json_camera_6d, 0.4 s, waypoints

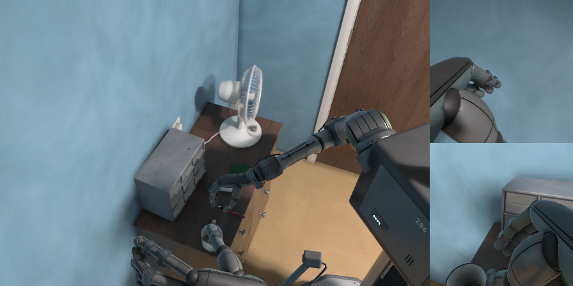R 20 241 1611, -36 87 33, -90 -42 11, 32, tips 18 31 148, 25 81 149, 5 81 149, -15 81 145, -33 84 130. L -58 157 679, -56 -47 69, 80 -6 60, 114, tips 18 13 147, 25 -124 148, 5 -124 149, -15 -125 145, -33 -123 122. Camera 1571, -1 -64 -77
{"right": {"position": [0.020, 0.241, 1.611], "rotation": [-0.233, 0.255, -0.938, -0.902, -0.418, 0.111], "gripper": 0.032, "thumb": [0.018, 0.031, 0.148], "index": [0.025, 0.081, 0.149], "middle": [0.005, 0.081, 0.149], "ring": [-0.015, 0.081, 0.145], "little": [-0.033, 0.084, 0.130]}, "left": {"position": [-0.058, 0.157, 0.679], "rotation": [0.241, -0.883, -0.403, 0.795, -0.059, 0.604], "gripper": 0.114, "thumb": [0.018, 0.013, 0.147], "index": [0.025, -0.124, 0.148], "middle": [0.005, -0.124, 0.149], "ring": [-0.015, -0.125, 0.145], "little": [-0.033, -0.123, 0.122]}}

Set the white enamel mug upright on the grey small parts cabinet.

{"right": {"position": [0.000, 0.281, 1.644], "rotation": [-0.510, 0.131, -0.850, -0.788, -0.467, 0.401], "gripper": 0.032, "thumb": [0.018, 0.032, 0.148], "index": [0.025, 0.081, 0.149], "middle": [0.005, 0.080, 0.149], "ring": [-0.015, 0.080, 0.145], "little": [-0.033, 0.083, 0.130]}, "left": {"position": [-0.058, 0.157, 0.679], "rotation": [0.242, -0.882, -0.404, 0.795, -0.058, 0.604], "gripper": 0.114, "thumb": [0.018, 0.013, 0.147], "index": [0.025, -0.124, 0.148], "middle": [0.005, -0.124, 0.149], "ring": [-0.015, -0.125, 0.145], "little": [-0.033, -0.123, 0.122]}}
